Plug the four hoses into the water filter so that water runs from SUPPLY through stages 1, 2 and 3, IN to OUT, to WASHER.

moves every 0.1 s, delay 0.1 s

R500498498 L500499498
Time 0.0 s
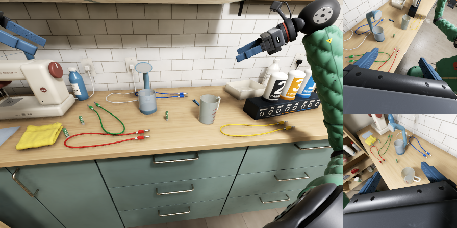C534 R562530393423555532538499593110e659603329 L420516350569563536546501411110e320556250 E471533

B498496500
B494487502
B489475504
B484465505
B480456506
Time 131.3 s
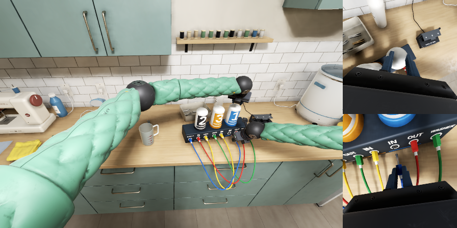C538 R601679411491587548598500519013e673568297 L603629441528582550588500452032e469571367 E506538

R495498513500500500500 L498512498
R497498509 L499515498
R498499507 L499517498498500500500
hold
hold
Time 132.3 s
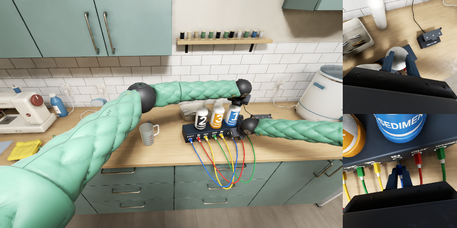C538 R600680421492588548598500518013e669569305 L604631443528580553587502451032e470573369 E506538

R495497516502499500500e489502514
R495497517503500500500e489502514
R495497517
R496497514
R496497513
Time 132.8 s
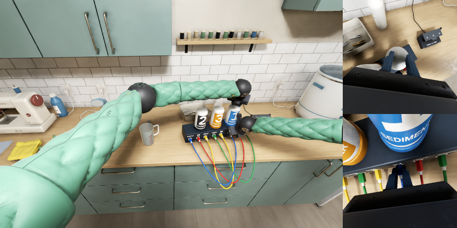C538 R599680425491587548598500518013e666569309 L604631444528580553587502451032e470573369 E506538

hold
hold
R498498506502500500500 L500509498498500499500
R499498500501500500500 L500502498499500500500
R499498499500500500500 L499498498499500500500
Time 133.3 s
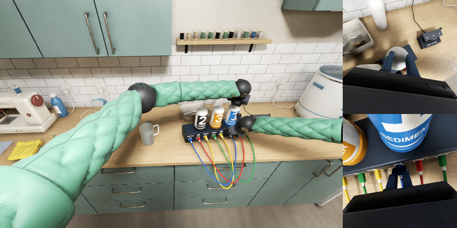C538 R599680425491587548598500518013e666569309 L603631444527580554587503451032e470573369 E506538

R499498499500500500519 L499495498
L498494498
hold
R498497496 L498495496500500499500
R499494494 L498493494
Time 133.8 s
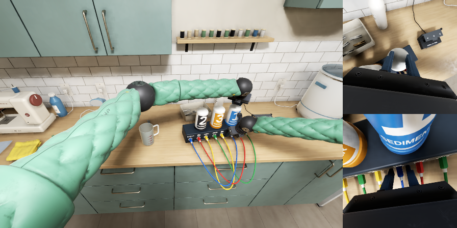C538 R599680423491587548598500518032e667569304 L603630441527580553587502451032e469571366 E506538

R501482488 L493482491
R504468482e510487488 L486471487
R510459476e515481481 L474474477
R515457473e518481475 L463484467
R517458475e516483476 L456489461
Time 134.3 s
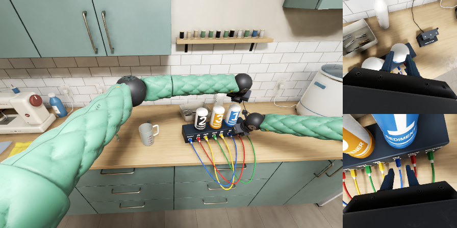C538 R602667415491587548598500518032e672563298 L596621434528580553587502451032e460567369 E506538

R513463481 L459487460
R511469486 L460487461
R509477489 L462490462e465497500
R506486493 L467492467e473495500
R503491495 L470493471e476498499
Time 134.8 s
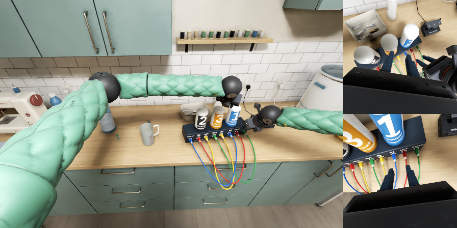C538 R610652408491587548598500518032e681556285 L576615415528580553587502451032e436564371 E506538

L477496477e484502499
L482494484
L489499489
hold
hold
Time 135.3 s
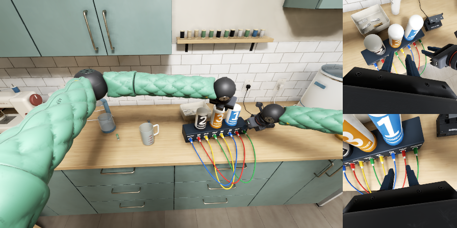C538 R610649407491587548598500518032e682555283 L567613406528580553587502451032e425561371 E506538

hold
hold
hold
L498498498
hold
hold
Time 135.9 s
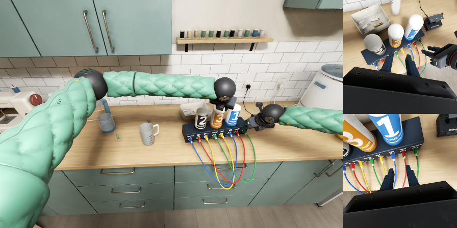C538 R610650407491587548598500518032e682555283 L567613406528580553587502451032e425561371 E506538

L499498499
hold
hold
hold
hold
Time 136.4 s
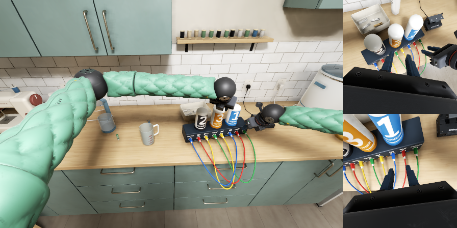C538 R610650407491587548598500518032e682555283 L567612406528580553587502451032e425561371 E506538

hold
hold
hold
hold
hold
